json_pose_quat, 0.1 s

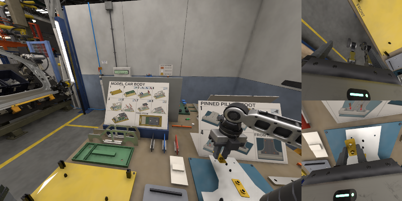R 222 -470 100, 1 0 -100, -54 -84 -1, 27. L 370 200 168, 0 0 -100, 0 -100 0, 110. Base. Head -33 22. Camera 118 -50 479, 78 -50 -37, -54 -84 0
{"right": {"position": [0.222, -0.470, 0.100], "rotation": [0.004, -0.959, 0.283, -0.004], "gripper": 0.027}, "left": {"position": [0.370, 0.200, 0.168], "rotation": [0.000, -1.000, 0.000, 0.001], "gripper": 0.110}, "base": [0.000, 0.000, 0.000], "head": [-0.569, 0.379]}

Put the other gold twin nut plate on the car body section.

{"right": {"position": [0.193, -0.491, 0.088], "rotation": [-0.001, -0.943, 0.333, -0.003], "gripper": 0.000}, "left": {"position": [0.370, 0.200, 0.169]}}
